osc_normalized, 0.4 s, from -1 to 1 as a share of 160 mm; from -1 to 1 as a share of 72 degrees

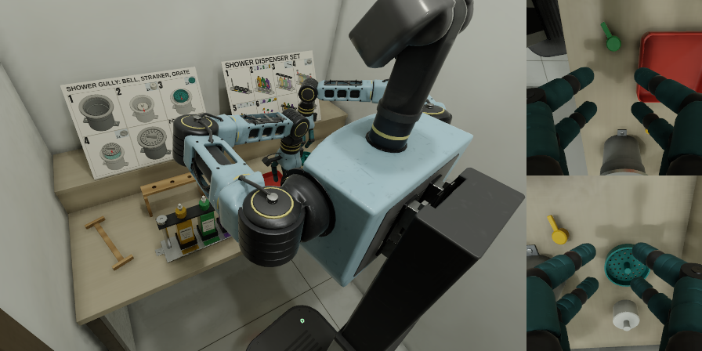R 493 -306 130, 0 0 -100, 97 -25 0, 31, tips 18 -24 131, 19 24 131, -19 24 131, -19 -24 131. L 348 -91 144, 0 0 -100, 98 -18 0, 34, tips 19 25 131, 19 -25 131, -19 -25 131, -19 25 131. Base. Camera -116 428 778, 55 -50 -66, -63 -77 6

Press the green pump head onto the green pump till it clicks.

[0.000, 0.000, 0.000, 0.000, 0.000, 0.000, 0.44, 0.000, 0.000, 0.000, 0.000, 0.000, 0.000, 0.000, 0.000, 0.000, 0.000, 0.000, 0.000, -0.002, 0.004, -0.173, 0.000, 0.000, 0.000, 0.38, 0.000, 0.000, 0.000, 0.000, 0.000, 0.000, 0.000, 0.000, 0.000, 0.000, 0.000, 0.000, 0.000, 0.000, 0.000]
